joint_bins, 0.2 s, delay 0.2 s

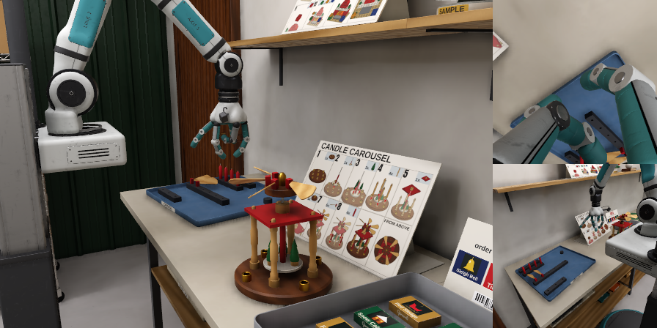R joints 9 13 126 2 43 -107, 463 -53 250, -2 3 -100, -11 99 3, 158, tips 0 28 99, 21 -7 147, 69 94 130, -69 95 129, -21 -7 146. Torso joints 816. Base. Camera -14 -1262 506, 39 89 -22, 91 -41 -2

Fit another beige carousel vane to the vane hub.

102 141 118 128 130 119 255 128 128 128 128 128 128 128 128 128 128 128 128 128 128 128 128 128 128 128
